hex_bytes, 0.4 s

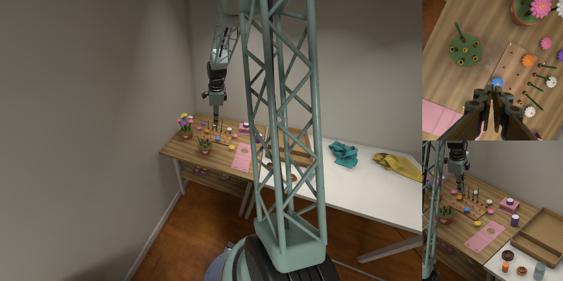R 34 517 823, 2 99 15, 2 -15 99, 4. Base. Head -28 40. Camera 740, 0 64 77, 100 0 0

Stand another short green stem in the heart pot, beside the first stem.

A624017B4745805808FFF800800800800800
